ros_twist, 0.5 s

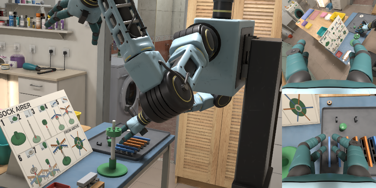R 460 -106 79, 71 -1 -71, -1 -100 0, 14, tips 19 -15 131, 19 15 131, -19 15 131, -19 -15 131. L 367 380 563, 68 -47 -56, -71 -62 -33, 112, tips 19 66 131, 19 -66 131, -19 -66 131, -19 66 131. Base. Camera -215 1207 614, 40 -89 -22, -91 -42 5

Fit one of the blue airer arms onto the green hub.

right_twist: {linear: {x: 0.000, y: -0.001, z: -0.044}, angular: {x: 0.00, y: 0.00, z: 0.00}}
right_gripper: {position: 0.014}
right_thumb: {thumb_x: 0.000, thumb_y: 0.000, thumb_z: 0.000}
right_index: {index_x: 0.000, index_y: 0.000, index_z: 0.000}
right_middle: {middle_x: 0.000, middle_y: 0.000, middle_z: 0.000}
right_ring: {ring_x: 0.000, ring_y: 0.000, ring_z: 0.000}
left_twist: {linear: {x: 0.000, y: 0.000, z: 0.000}, angular: {x: 0.00, y: 0.00, z: 0.00}}
left_gripper: {position: 0.112}
left_thumb: {thumb_x: 0.000, thumb_y: 0.000, thumb_z: 0.000}
left_index: {index_x: 0.000, index_y: 0.000, index_z: 0.000}
left_middle: {middle_x: 0.000, middle_y: 0.000, middle_z: 0.000}
left_ring: {ring_x: 0.000, ring_y: 0.000, ring_z: 0.000}
cmd_vel: {linear: {x: 0.000, y: 0.000}, angular: {z: 0.000}}
